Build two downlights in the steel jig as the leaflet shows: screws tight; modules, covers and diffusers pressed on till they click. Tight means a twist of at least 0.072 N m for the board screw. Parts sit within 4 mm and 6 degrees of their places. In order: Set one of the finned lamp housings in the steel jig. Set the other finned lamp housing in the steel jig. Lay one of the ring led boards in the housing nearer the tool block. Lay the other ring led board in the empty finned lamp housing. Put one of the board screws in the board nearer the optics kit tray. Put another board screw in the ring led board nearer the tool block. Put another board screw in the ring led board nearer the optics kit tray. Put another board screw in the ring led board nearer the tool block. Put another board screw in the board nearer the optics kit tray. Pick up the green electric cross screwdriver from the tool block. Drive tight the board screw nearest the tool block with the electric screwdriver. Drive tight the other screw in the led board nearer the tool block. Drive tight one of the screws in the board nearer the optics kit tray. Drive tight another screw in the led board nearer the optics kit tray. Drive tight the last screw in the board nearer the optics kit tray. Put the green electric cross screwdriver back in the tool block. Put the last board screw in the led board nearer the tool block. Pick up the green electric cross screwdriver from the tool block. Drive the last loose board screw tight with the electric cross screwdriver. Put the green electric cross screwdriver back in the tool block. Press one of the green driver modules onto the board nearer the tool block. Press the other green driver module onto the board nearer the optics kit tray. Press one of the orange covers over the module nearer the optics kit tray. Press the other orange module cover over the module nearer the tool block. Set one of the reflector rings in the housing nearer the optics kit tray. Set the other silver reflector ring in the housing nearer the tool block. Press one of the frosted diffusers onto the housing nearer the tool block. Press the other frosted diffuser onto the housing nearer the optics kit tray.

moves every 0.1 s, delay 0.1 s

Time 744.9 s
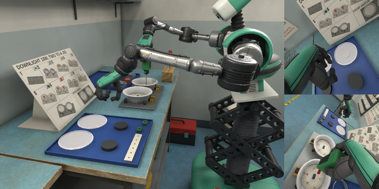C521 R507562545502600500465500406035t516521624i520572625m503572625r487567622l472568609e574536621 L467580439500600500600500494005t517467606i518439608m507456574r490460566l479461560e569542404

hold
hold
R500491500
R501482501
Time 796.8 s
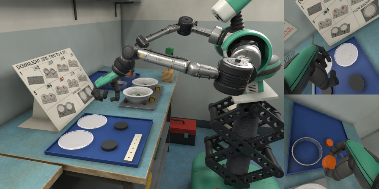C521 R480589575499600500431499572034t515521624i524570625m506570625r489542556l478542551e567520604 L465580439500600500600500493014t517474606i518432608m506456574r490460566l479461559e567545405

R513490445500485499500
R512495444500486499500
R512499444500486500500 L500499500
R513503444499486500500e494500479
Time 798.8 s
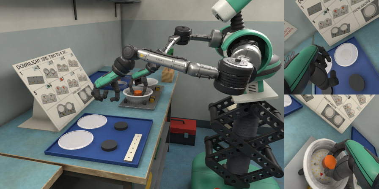C521 R495600512496600502403496523034t515521624i524570625m506570625r489542556l478542551e559533580 L465580439500600500600500493014t517474606i518432608m506456574r490460566l479461559e567545405

R500504501
hold
hold
R501500500
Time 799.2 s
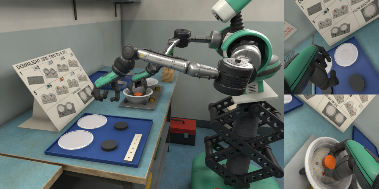C521 R495602512496600502403496523034t515521624i524570625m506570625r489542556l478542551e558536581 L465580439500600500600500493014t517474606i518432608m506456574r490460566l479461559e567545405

Rt502525493i498486497m500490497r500501500
R500503500t503530491i498484496m500488496
R500505500m500487495
R500507500t503531490i498481495m500485495
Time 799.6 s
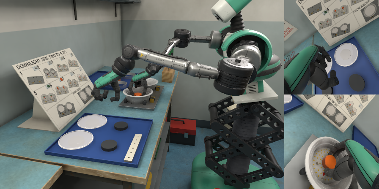C521 R495602512496600502403496523034t515521624i524570625m506570625r490543556l478542551e558537581 L465580439500600500600500493014t517474606i518432608m506456574r490460566l479461559e567545405

R500508501
R500508501
R500509501
hold
R500510500
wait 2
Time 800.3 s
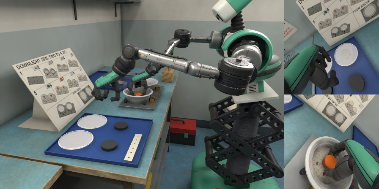C521 R495603512496600502403495523034t514521624i524570626m507570625r490543556l478542551e558537581 L465580439500600500600500493014t517474606i518432608m506456574r490460566l479461559e567545405

hold
R500510501
R500511501
hold
hold
hold
R500512501
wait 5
R500513501
hold
hold
hold
R500514501
hold
hold
hold
R499504500
R500505501e500507501
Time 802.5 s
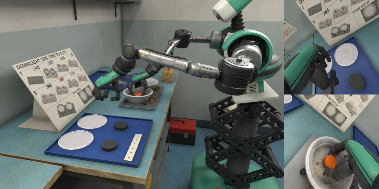C521 R495603511496600501403496523033t514522624i524570626m507570625r490543556l478542551e558537581 L465580439500600500600500493014t517474606i518432608m506456574r490460566l479461559e567545405

R500504501e500509502
R501501501i498483495e500508502
R501501501
hold
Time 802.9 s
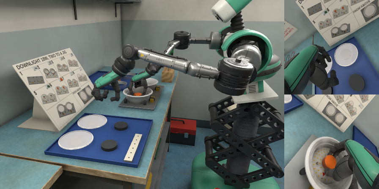C521 R495602512496600502403496523034t514521624i525570626m507570625r490543556l478542551e558540581 L465580439500600500600500493014t517474606i518432608m506456574r490460566l479461559e567545405

hold
hold
Rt502516497i498491498m499492498
R500501500t500499500i500499500m500499500e500506500
Ri500501500m500501500e500507500
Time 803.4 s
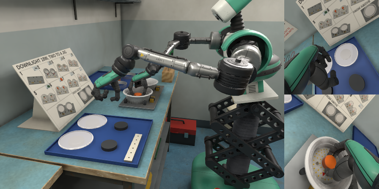C521 R495602512496600502403495523034t514521624i525570626m507570626r490543556l478542551e558540582 L465580439500600500600500493014t517474606i518432608m506456574r490460566l479461559e567545405

Rt500499500i500502500m500502500
Rt500499500i500502500m500502500
Rt500498500i500503500m500503500
Rt501494500i499508500m500507500r500498503l501498502
Rt501495500i499506499r500497504l500499503
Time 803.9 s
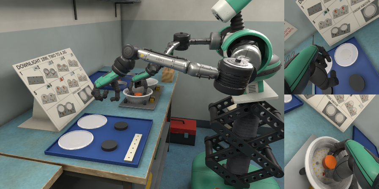C521 R495602512496600502403496523040t514518624i525573626m507573626r490543556l478542551e558542582 L465580439500600500600500493014t517474606i518432608m506456574r490460566l479461559e567545405

Rt501495500r500498507l501498506
Ri499501500l500499504
Rr500499503
Rt501499501r500500502l500500502e500505501
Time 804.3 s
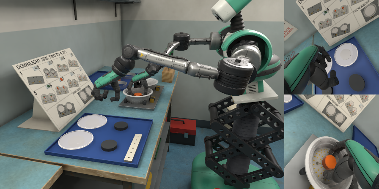C521 R495602512496600502403496523050t515514624i525578625m507579626r490540561l478540555e558542582 L465580439500600500600500493014t517474606i518432608m506456574r490460566l479461559e567545405

Rt501500501i499500500r500500502
R500500501t500502501r500500502
Rr500500502l501500501
Rt500503500
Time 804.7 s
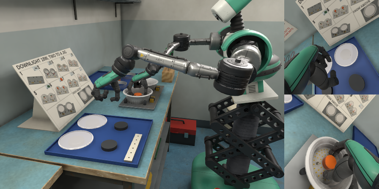C521 R495602512496600502403496523051t515513625i524579625m507579626r490540565l478540558e558543582 L465580439500600500600500493014t517474606i518432608m506456574r490460566l479461559e567545405

hold
R501498500t500503499l500499501
R501493500e500503501
R500488500499500499500e501506502
R499485501498500496500t500499500e501505502
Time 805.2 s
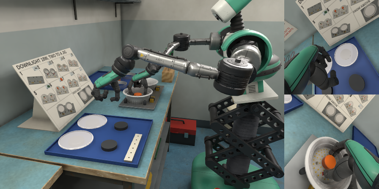C521 R495601512496600502403495523048t515516624i523579625m507579626r490540566l478539559e558543582 L465580439500600500600500493014t517474606i518432608m506456574r490460566l479461559e567545405

R499487502
R500494501499500498500
hold
hold
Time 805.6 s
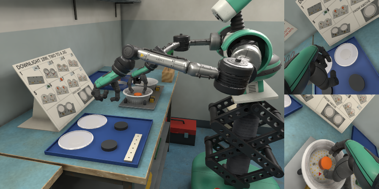C521 R495596512499600500403499523048t515516624i523579625m507579626r490540566l478539560e559544583 L465580439500600500600500493014t517474606i518432608m506456574r490460566l479461559e567545405

hold
Rt500505500i500495500m500494500
R500501500t500511500i500489500m500488500
Rt500512500i500488500m500487500
Rt500511500i500488500m500488499
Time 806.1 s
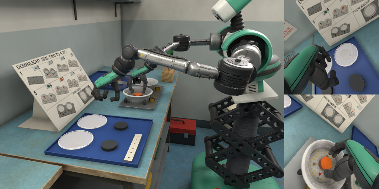C521 R495596512500600500403500523040t515520624i523574625m507574626r490540566l478539560e559544583 L465580439500600500600500493014t517474606i518432608m506456574r490460566l479461559e567545405

Rt500508500i500495500m500494499
Rt500503500i500495500m500496500
Rt500503500
Rt500505498i500495499m499496499r500500499
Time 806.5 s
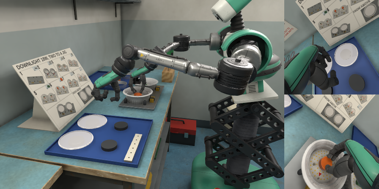C521 R495597512500600500403500523018t515530624i523564626m507563625r490540566l478539560e559544583 L465580439500600500600500493014t517474606i518432608m506456574r490460566l479461559e567545405

Rt500501500i500499500m500499500r501500500
Rr501500500
Rr500500501
R501500500r499500500
hold
R500501500
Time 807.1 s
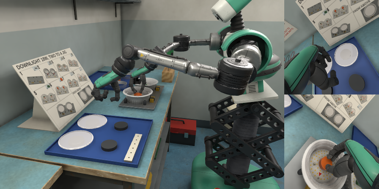C521 R495597512500600500403500523014t515532624i523561626m507561625r490540566l478539560e559544583 L465580439500600500600500493014t517474606i518432608m506456574r490460566l479461559e567545405

hold
hold
R501501500
hold
hold
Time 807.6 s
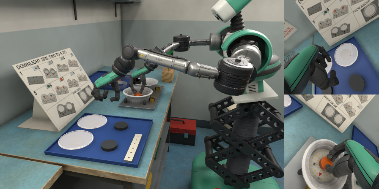C521 R495597512500600500403500523014t515532624i523561626m507561625r490540566l478539560e559544583 L465580439500600500600500493014t517474606i518432608m506456574r490460566l479461559e567545405

hold
R500501500
R500504500
R500507500
R500508500t500501500
R500509500i501500500
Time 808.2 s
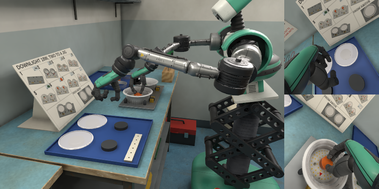C521 R495598512499600500403500523014t515532624i523561625m507561625r490540566l478539560e559545583 L465580439500600500600500493014t517474606i518432608m506456574r490460566l479461559e567545405

R500510500
Ri501501500m499501500
Rt500501500
hold
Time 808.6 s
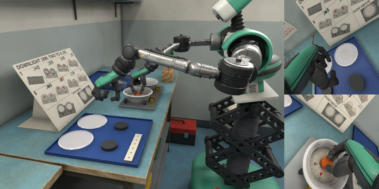C521 R495598512499600499403500523014t515532624i524561625m507561625r490540566l478539560e559545583 L465580439500600500600500493014t517474606i518432608m506456574r490460566l479461559e567545405

hold
R499502500m501500500
R499502501
R499501501
R500498501
R500495501
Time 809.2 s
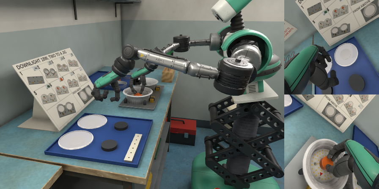C521 R495598512500600499403500523015t515532624i524562625m507561625r490540566l478539560e559545583 L465580439500600500600500493014t517474606i518432608m506456574r490460566l479461559e567545405

R500493500
hold
hold
Rt500499500
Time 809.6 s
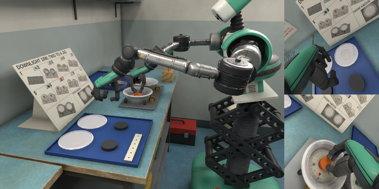C521 R495596512500600500403500523014t515533624i524562625m507561625r490540566l478539560e558544583 L465580439500600500600500493014t517474606i518432608m506456574r490460566l479461559e567545405

hold
hold
R500499500e500486500
Re500472498
R500498499e501466496
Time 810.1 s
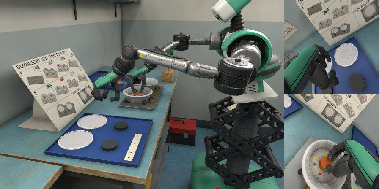C521 R495596512500600500403500523015t515532624i524562625m507561625r490540566l478539560e558542583 L465580439500600500600500493014t517474606i518432608m506456574r490460566l479461559e567545405

Re502468494
R500498500e503469492
Re504471490
hold
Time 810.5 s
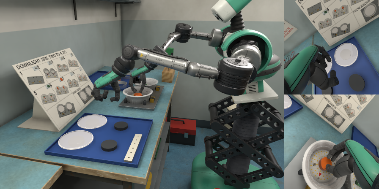C521 R495596512500600500403500523015t515532624i524562625m507561625r490540566l478539560e559529580 L465580439500600500600500493014t517474606i518432608m506456574r490460566l479461559e567545405

hold
hold
hold
hold
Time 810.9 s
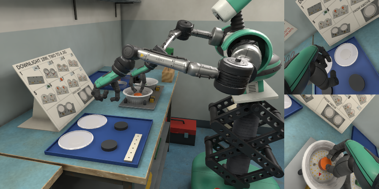C521 R495596512500600500403500524015t515532624i524562625m507561625r490540566l478539560e560525579 L465580439500600500600500493014t517474606i518432608m506456574r490460566l479461559e567544405

R500487501500500501500t500495500i499505500m500505500e500501505
R498477505t500490500i499510500m500511500e500506513
R492480522500503501500t500485500i500515500m500515500e500509521
R485491539500506500500t500485500i500514500m500515500e502506525
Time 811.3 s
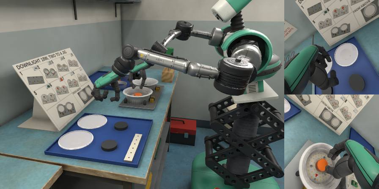C521 R494591512499600500403499524023t515528624i524566625m507566625r490540566l478539560e560526581 L465580439500600500600500493014t517474606i518432608m506456574r490460566l479461559e567545405

R481498549500508500500t500490500e504503527
R480500552500509500500e505501525
R480502552500509500500e505502523
R480500552500508500500i500501500e506501522
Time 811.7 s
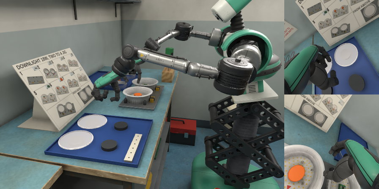C521 R486589533499600500406499535051t515514624i524580625m507581625r490540566l478539560e561528592 L465580439500600500600500493014t517474606i518432608m506456574r490460566l479461559e567545405

R480501552500508500500e506503520
R480500552500509500500e505503516
R480501552500509500500e504504513
R481502552500509500500e504505512
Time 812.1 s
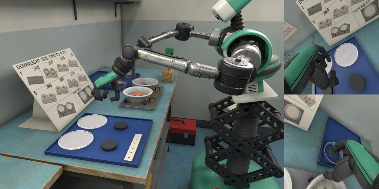C521 R478589552499600500411500545052t515513624i524580625m507581625r490540566l478539560e563529600 L465580439500600500600500493014t517474606i518432608m506456574r490460566l479461559e567545405

R480503552500509500500e503506509
R480504552500508500500e502506506
R481505552500508500500
R481505551501509501500
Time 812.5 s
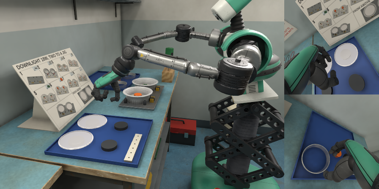C521 R468591577500600499418500557052t515513624i524580625m507581625r490540566l478539560e564531603 L465580439500600500600500493014t517474606i518432608m506456574r490460566l479461559e567545405

R482507549501509501500
R482508545500508500500
R486510536500506500500
R490510525501504501500
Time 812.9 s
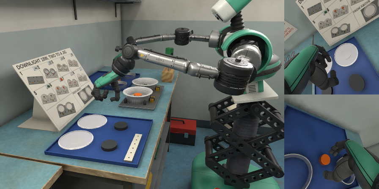C521 R460594597500600499425501566052t515513624i524580625m507581625r490540566l478539560e563536601 L465580439500600500600500493014t517474606i518432608m506456574r490460566l479461559e567545405

R495506513501502501500
R498502504
hold
hold
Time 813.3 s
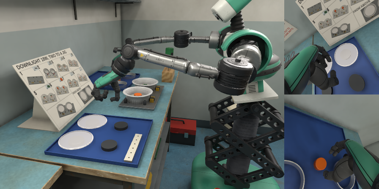C521 R458596602500600500427500568052t515513624i524580625m507581625r490540566l478539560e562540598 L465580439500600500600500493014t517474606i518432608m506456574r490460566l479461559e567545405

hold
Re500493498
R500499499e499489496
R500498499e499488495
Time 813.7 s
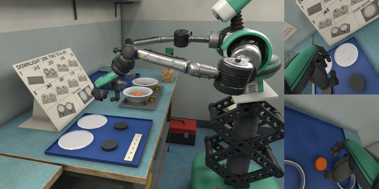C521 R458597602500600500427500568052t515513624i524580625m507581625r490540566l478539560e561539597 L465580439500600500600500493014t517474606i518432608m506456574r490460566l479461559e567545405

R500498499e499489494
Re499489494
Re499490493
R500499499e499491492
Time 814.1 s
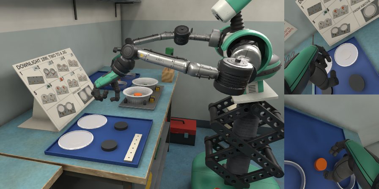C521 R458596602500600500427500568052t515513624i524580625m507581625r490540566l478539560e561534595 L465580439500600500600500493014t517474606i518432608m506456574r490460566l479461559e567545405

Re499491491
hold
R500499500500500501500
hold
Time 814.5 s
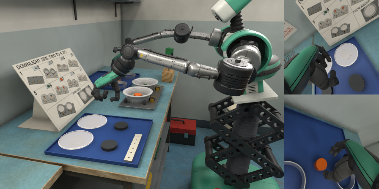C521 R458596602500600500427500569052t515513624i524580625m507581625r490540566l478539560e560531592 L465580439500600500600500493014t517474606i518432608m506456574r490460566l479461559e567545405

hold
hold
R498507497500500499500
R497515495
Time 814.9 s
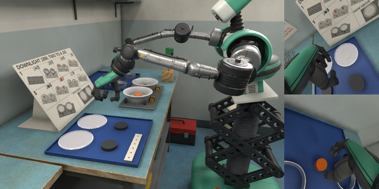C521 R458596602499600500427499569052t515513624i524580625m507581625r490540566l478539560e561530592 L465580439500600500600500493014t517474606i518432608m506456574r490460566l479461559e567545405

R498520495500500499500
R498518498
R499515500e499518496
R500512500
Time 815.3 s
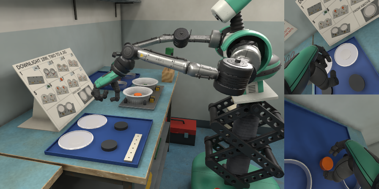C521 R457603600501600500427500569052t515513624i524580625m507581625r490540566l478539560e559537589 L465580439500600500600500493014t517474606i518432608m506456574r490460566l479461559e567545405

R501507501
hold
hold
hold
Rt500503500i500497500m500497500
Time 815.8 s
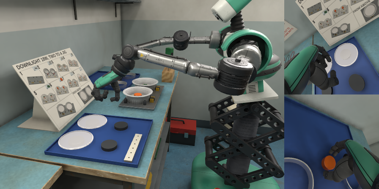C521 R457607600500600500427500568052t515513624i524580625m507581625r490540566l478539560e559541588 L465580439500600500600500493014t517474606i518432608m506456574r490460566l479461559e567545405

Rt500505500i500495500m500495500
Rt500505500
Rt500505500i500495500m500495500
Rt500504500i500495500m500495500
Rt500504500i500495500m500495500
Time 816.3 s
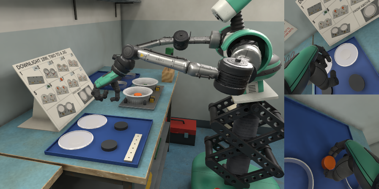C521 R457607600500600500427500569042t515518624i524575625m507576625r490540566l478539560e559541588 L465580439500600500600500493014t517474606i518432608m506456574r490460566l479461559e567545405

Rt500504500i500495500m500495500
Rt500499500i500501500m500498500
Rt501508498i500497499m499497499r500500499l501501499
Rt501517496i499493498m499494498r500500497l501501498
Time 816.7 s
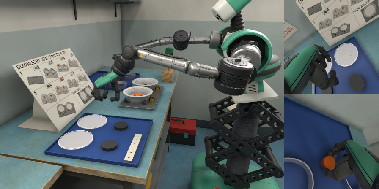C521 R457607600500600500427500569038t515519625i524572626m507571625r490540566l478539560e559541588 L465580439500600500600500493014t517474606i518432608m506456574r490460566l479461559e567545405

Rl501500497
Rt501515497i499492499m500493498r500500497l501500497
Rr500500497
Rt501515497i499491498r500500497l501500498
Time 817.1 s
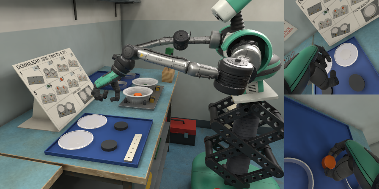C521 R457607600500600500427500569035t515521624i524572625m506571625r490540563l479539556e559541588 L465580439500600500600500493014t517474606i518432608m506456574r490460566l479461559e567545405

Ri499491498r500500497l500500498
Rt501516497m500492498l500500498
R500497500r500501497l500500498
R500495500t501517496i499491498l500501498
R501494500t501518496m500492497r500501498
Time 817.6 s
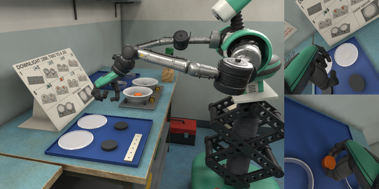C521 R457607600500600500427500569035t515521624i524571625m506571625r490540560l479539554e559541588 L465580439500600500600500493014t517474606i518432608m506456574r490460566l479461559e567545405

R501494500r500501498l500501499
R500493501t502519496l500501499e501501503
R500494500i498490498r500501499e501502503
R501496501r500501499l500501499
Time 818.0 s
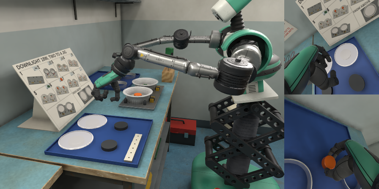C521 R457604600500600500427500568035t515521624i524571625m506571625r490541557l478541552e559540589 L465580439500600500600500493014t517474606i518432608m506456574r490460566l479461559e567545405

Rt502520495m500491497
R500499500r500501499
Rt502521495i499489498
hold
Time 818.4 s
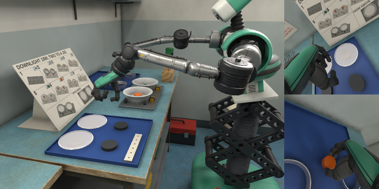C521 R457603600500600500427500568035t515521624i523571625m506571625r490542556l478542551e560539590 L465580439500600500600500493014t517474606i518432608m506456574r490460566l479461559e567545405

R501498500
R504490497
R508481493500500499500e505483516
R517476484e509477526
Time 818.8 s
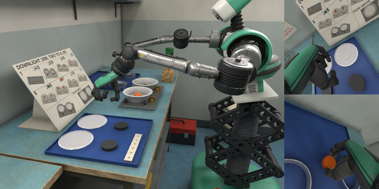C521 R457603600500600500427500568035t515521624i524571626m506571625r490542556l478542551e560538592 L465580439500600500600500493014t517474606i518432608m506456574r490460566l479461559e567545405

R525475475500500500500e513472530
R531475469e514470526
R534478467e513472518
R535483465e513474512
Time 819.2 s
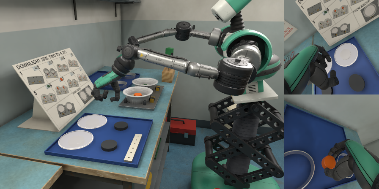C521 R465593592500600501427500568035t515521624i524571626m506571625r490542556l478542551e565527603 L465580439500600500600500493014t517474606i518432608m506456574r490460566l479461559e567545405

R536489464e509480507
R537494464e508482504
R537499464
R537500464
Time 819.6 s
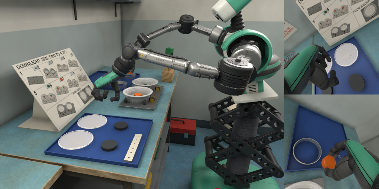C521 R482586576499600501427499568035t515521624i524571626m506571625r490542556l478542551e569517607 L465580439500600500600500493014t517474606i518432608m506456574r490460566l479461559e567545405

R537502463
R536504465e500493494
R532508468e498494491
R523513477e497498492
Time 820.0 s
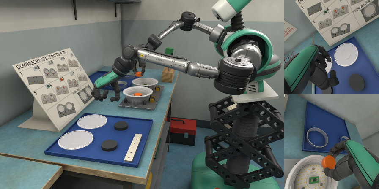C521 R496587563500600500427499568035t515521624i524571626m506571625r490542556l478542551e570513606 L465580439500600500600500493014t517474606i518432608m506456574r490460566l479461559e567545405

R514516486
R507513494
R502505498
hold
